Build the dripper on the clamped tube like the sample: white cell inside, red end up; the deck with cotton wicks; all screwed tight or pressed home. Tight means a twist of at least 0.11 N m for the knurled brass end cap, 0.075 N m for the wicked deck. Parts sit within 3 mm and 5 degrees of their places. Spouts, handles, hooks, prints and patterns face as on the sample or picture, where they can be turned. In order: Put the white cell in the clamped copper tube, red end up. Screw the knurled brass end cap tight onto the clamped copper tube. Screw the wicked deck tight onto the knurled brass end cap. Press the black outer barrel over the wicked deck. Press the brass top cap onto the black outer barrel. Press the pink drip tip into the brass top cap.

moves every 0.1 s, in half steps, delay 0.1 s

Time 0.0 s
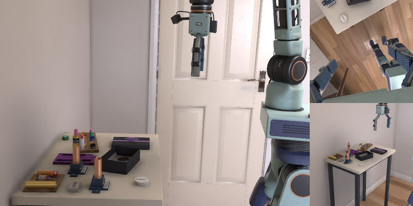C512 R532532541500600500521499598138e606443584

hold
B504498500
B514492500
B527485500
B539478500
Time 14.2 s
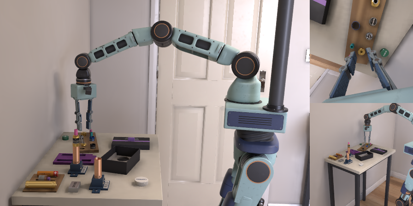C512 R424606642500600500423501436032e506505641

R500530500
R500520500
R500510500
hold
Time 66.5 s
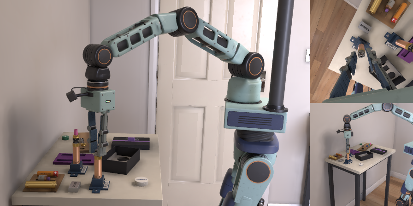C512 R456589522500600501414500550030e519493577

R500500500501384499500
R500500500501384499500
R500500500500390500500
R500500500500432500500
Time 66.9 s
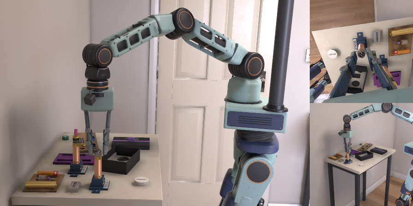C512 R456589522500600501406501465030e516494580

R500500500500476500471
hold
hold
hold
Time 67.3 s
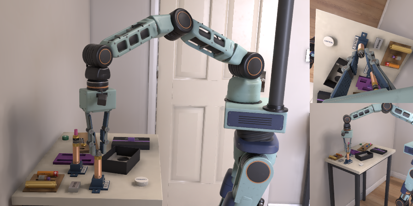C512 R457589522500600501415501447019e516495581

R500500500500508500500
R500500500500548500500
R500500500500590500500
R500500500500606500500
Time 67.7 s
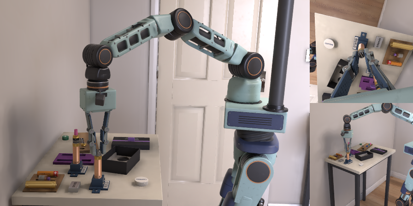C512 R457589522501600501405501470019e517494579

R500500500500610500500
R500500500500610500500
R500500500501612501500
R500500500501610501500
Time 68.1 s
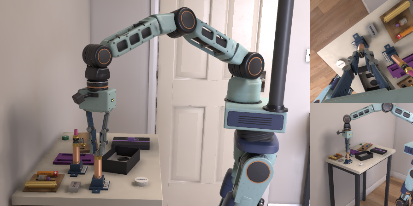C512 R457589522501600501414500550019e520493576

R500500500500608500500
R500500500500610500500
R500500500501612501500
R500500500501612501500
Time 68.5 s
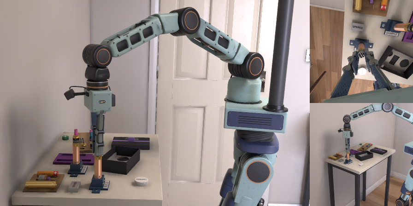C512 R457589522501600501469500595019e522492573

R500500500501610501500
R500500500501610501500
R500500500500610500500
R500500500500610500500
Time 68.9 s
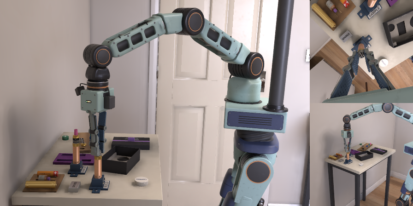C512 R457589522500600501560499580019e525492569

R500500500501608501500
R499500499501608501500
R499502499500610500500
R499502499500610500500
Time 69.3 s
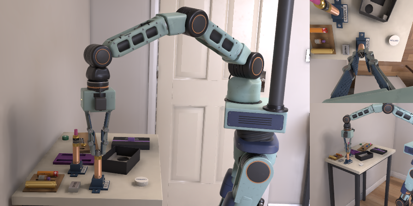C512 R457589522500600501598499520019e527492566

R499502499501610501500
R499502499501598501500
R500502500500578500500
R500502500500546500500
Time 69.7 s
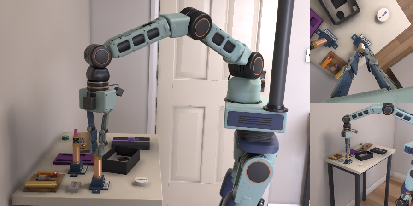C512 R456589521500600501580500440019e530494562

hold
hold
hold
hold
R500500500500500500513
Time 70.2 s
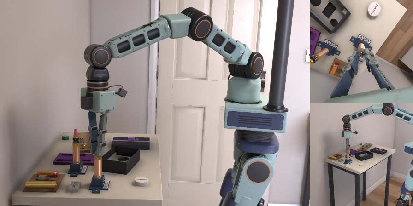C512 R456589521500600501571500430018e530494562

hold
hold
hold
R500498500
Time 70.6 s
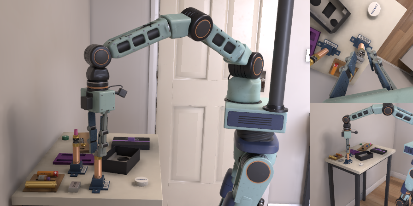C512 R456589521500600501571500430032e530494562

R500482500
R500466506500496500500
R500460525500470500500
R500466548500440500500
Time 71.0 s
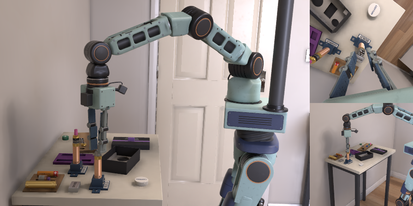C512 R457584522500600501574501433032e531490564

R497486574500418500500
R496508592500408500500
R494522596501406499500
R491522596501404499500e479472566
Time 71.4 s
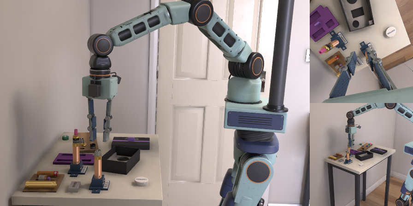C512 R456583540500600501599500489032e530479575

R487524598501404499500
R483522599500404500500
R480524596499402499500
R476524595501402499500
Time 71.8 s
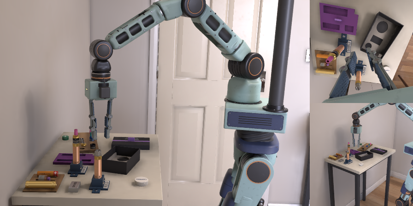C512 R453588561500600501582500558032e524476590

R473524598501402499500
R470522592500406500500
R469524593500404500500
R469526593501404499500
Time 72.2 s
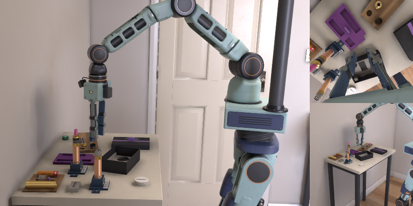C512 R447593582500600501522499598032e518478605

R469530590500404500500
R472536579500410500500
R482542555500430500500
R491542525500454500500
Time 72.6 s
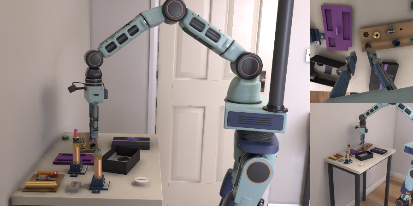C512 R441600599501600501460500592032e513483616

R497526508501476501500
R499508501501492501500
hold
hold
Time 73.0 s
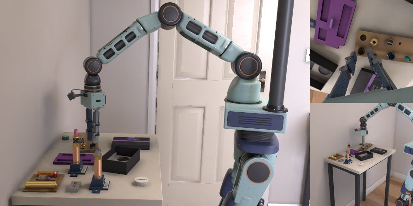C512 R440605602500600501441500581032e511487619

R500514500
R501528501
R500528500
R500518500
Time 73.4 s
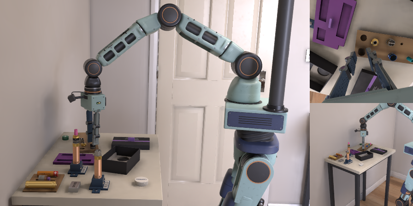C512 R440608602501600501441500581032e510488619

R500510500
R500504500500500500469
hold
hold
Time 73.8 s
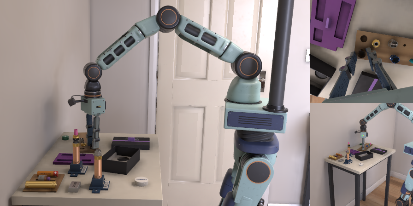C512 R440611602501600501441500581029e509490619

hold
hold
hold
R500496500
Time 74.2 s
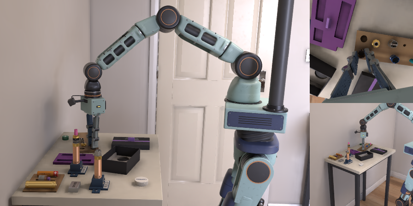C512 R440611602501600501441500581021e509490619

R500480500500508500500
R501458499500520500500
R504436487500538500500
R507424467500554500500
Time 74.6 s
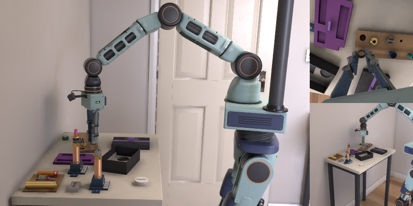C512 R440602601500600501455499589021e512484618

R513438439499562499500
R516458419500564500500
R519470408501566499500
R521476402500566500500
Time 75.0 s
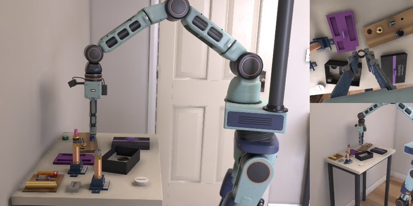C512 R443592588500600501496499600021e516479610

R520478404500566500500
R519478405499566499500
R519478402499566499500
R520480404500566500500
